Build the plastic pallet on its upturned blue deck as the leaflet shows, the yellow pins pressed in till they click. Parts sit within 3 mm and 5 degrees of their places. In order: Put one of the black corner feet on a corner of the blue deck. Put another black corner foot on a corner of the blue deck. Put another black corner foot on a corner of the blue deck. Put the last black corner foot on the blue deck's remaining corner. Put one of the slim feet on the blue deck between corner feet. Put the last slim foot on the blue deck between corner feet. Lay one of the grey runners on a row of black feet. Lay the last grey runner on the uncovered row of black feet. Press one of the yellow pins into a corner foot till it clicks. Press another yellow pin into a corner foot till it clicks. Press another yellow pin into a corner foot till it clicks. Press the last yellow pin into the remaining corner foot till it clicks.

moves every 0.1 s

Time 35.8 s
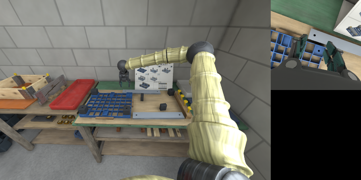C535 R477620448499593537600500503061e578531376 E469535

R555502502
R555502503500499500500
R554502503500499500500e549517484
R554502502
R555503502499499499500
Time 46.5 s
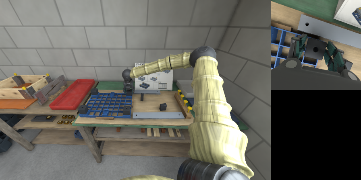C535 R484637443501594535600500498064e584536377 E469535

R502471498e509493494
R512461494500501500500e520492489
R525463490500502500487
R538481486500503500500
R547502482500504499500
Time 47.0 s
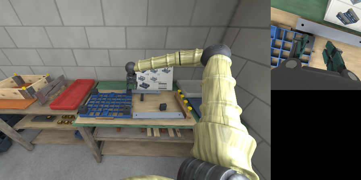C535 R491622440501594535600501496058e598533370 E469535

R549515482500505499500
R546519483500504500500
R534515486500503500500
R521510491
R509505495
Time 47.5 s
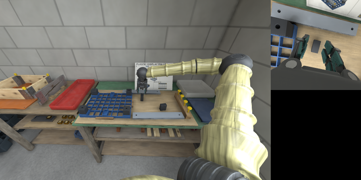C535 R514629431503594535599501489051e617542361 E469535

hold
hold
hold
R499508500
R499518499
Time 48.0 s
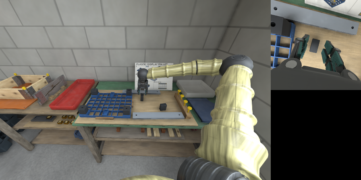C535 R515632431504594535599500489051e617543362 E469535

R500524499
R500525499499500499500
R500521499
R499516499
R499508499
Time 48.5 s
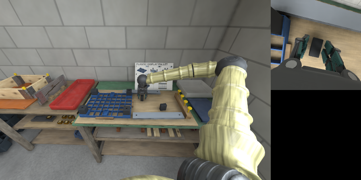C535 R515643430505594534599499489051e615545364 E469535

hold
hold
R500499499500500500467
hold
R500500500
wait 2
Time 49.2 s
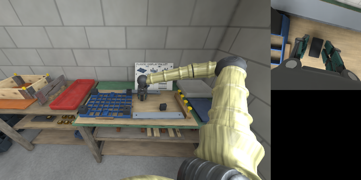C535 R515643430504594534599499489050e614545364 E469535

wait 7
R499499499
hold
R499499499
hold
hold
R499486499
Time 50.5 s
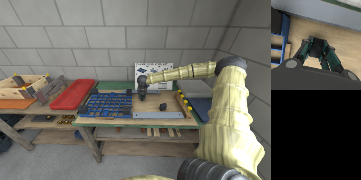C535 R515643430504594534599499489027e614545364 E469535

R497472500
R492460500
R485455501500499500500e495486498
R475458503
R465466505500499500500
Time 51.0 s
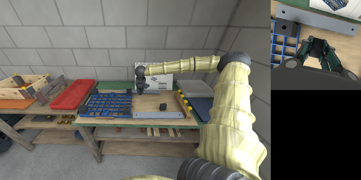C535 R508624431504594534600500490027e612538363 E469535

R456476507
R451486508500498500500
R450493508
R450495508501498501500
R450497508501498501500
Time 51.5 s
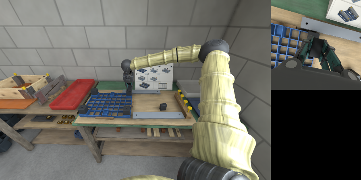C535 R483616435503594534600499493027e588527372 E469535

R450497507
R449496507501498500500
R449497508e453500512
R450500508501498501500e455503511
R452506508
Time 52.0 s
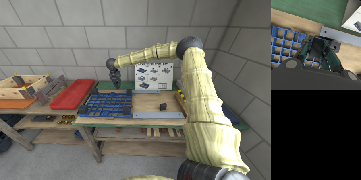C535 R456616440502594535600499496027e562526378 E469535

R459519507
R467531505500499500500
R481535504
R492531502501499501500
R499518500
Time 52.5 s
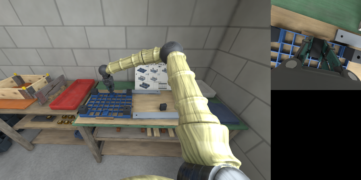C535 R441630442502594535600500497027e545532382 E469535

hold
hold
hold
hold
R501500500
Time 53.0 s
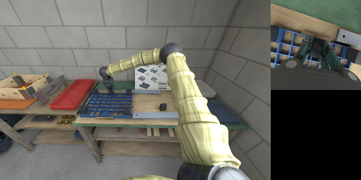C535 R441632442501594535600500497027e545533383 E469535

hold
hold
hold
R501504500
R501509500
R501512500
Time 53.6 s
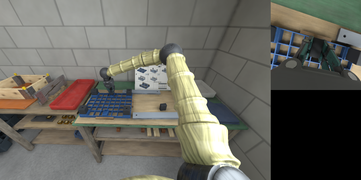C535 R441634443501594535600500497027e545534383 E469535

R500510500
R500509499
R500509499
R500505500
R500502500
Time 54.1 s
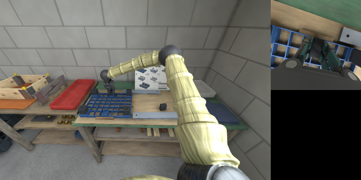C535 R441638443501594535600500497027e544536384 E469535

hold
hold
R500502500500500500515
hold
hold
hold
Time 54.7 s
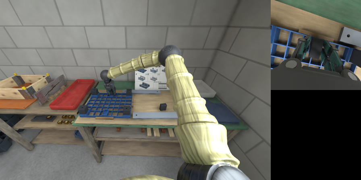C535 R441639443501594535600500497042e544536384 E469535

R500491499
R500479499
R505467498
R513461494
R526468489500499499532
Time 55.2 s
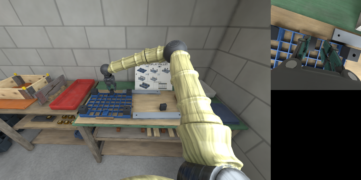C535 R445624441501594535600500498042e549530381 E469535

R540486484499498499500
R550500482499498500500
R553505481499498500500
R552504479499498500500e557507489
R552503479499498499500
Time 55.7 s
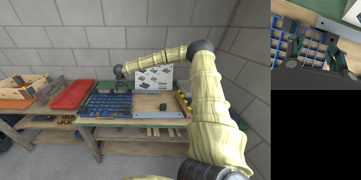C535 R472624431499594534600500502074e577528376 E469535

R552503480499497499500
R552504480
R552504479499498500500
R552503479499498499500
R553504479499498499500
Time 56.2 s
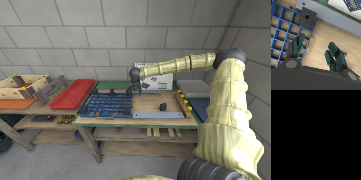C535 R500625420498594534600500507074e608536365 E469535

R552504480499498499500
R551504480499498499500
R551503480499498499500
R549503481500498499500
R545504482500498499500
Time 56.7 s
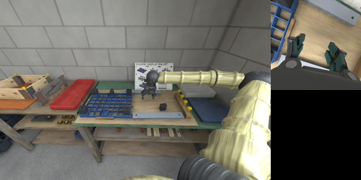C535 R527627409496594533599500511074e638557348 E469535

R542504483499498499500
R541503484499498499500
R542503483e528566461
R542504483499499499500e523553460
R541504485499499499500
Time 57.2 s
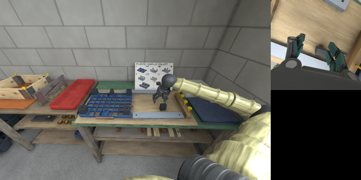C535 R549628400494595532599501515074e655590327 E469535

R532502488
R519500492500499499500
R510500496
R506501498
R505500498
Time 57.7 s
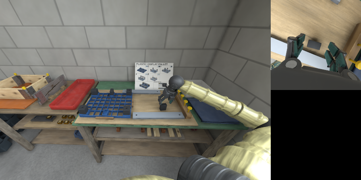C535 R557629397495595532599500516074e659602316 E469535

hold
hold
R499500500
hold
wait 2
R498499500
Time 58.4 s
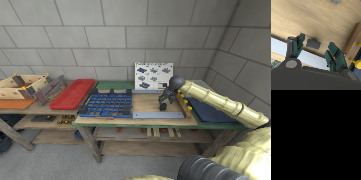C535 R558629397495595532599500516074e659603315 E469535

hold
hold
hold
R497509499500501500500
R495519499500502500500
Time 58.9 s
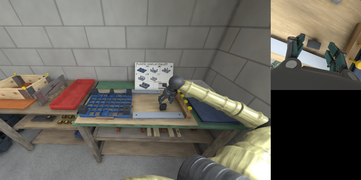C535 R557630397495595532599500515074e659602316 E469535

R497524499
R499524500
R500520499
R499515500
R499509499
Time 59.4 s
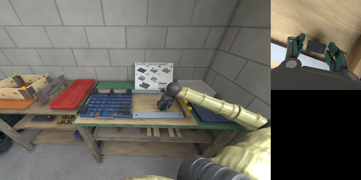C535 R556642397495595532599500514074e659603315 E469535

hold
hold
R500499500500500500467
hold
hold
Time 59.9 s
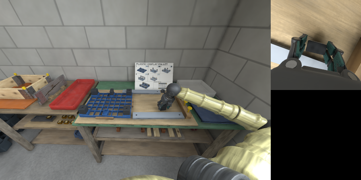C535 R556643397495595532599500514051e659603314 E469535

hold
hold
hold
R499487499
R497472499500499500490
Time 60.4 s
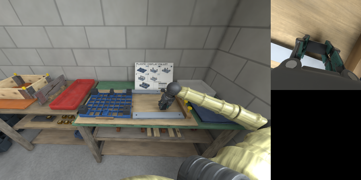C535 R556639397495595532599500514049e659603314 E469535

R488460498500496500500
R478457497500493499500
R465465495500488499500
R454475494500485500500
R449485494500483501500
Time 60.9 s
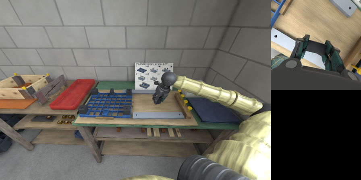C535 R539622395490595530594499533049e654589327 E469535

R447492494500482501500
R446496493500481501500
R445496493500481500500
R445496493500481501500
R446495493500481501500
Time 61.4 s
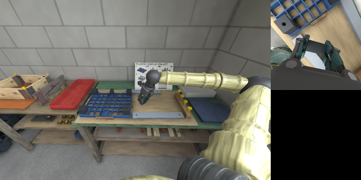C535 R511619391480595525577499563049e640562346 E469535

R447496492499481501500
R447496492500482501500
R446496493500482501500
R446495493500481501500
R446495493500481501500
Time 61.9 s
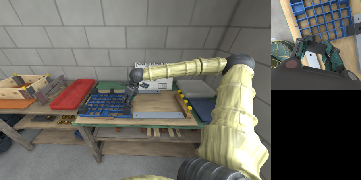C535 R482617387473595516551500586049e618541361 E469535

R446495493500481501500
R446496493500481501500e452483522
R447497493500482501500e452488521
R446499493500482501500e451491520
R447503493500482501500e451496519
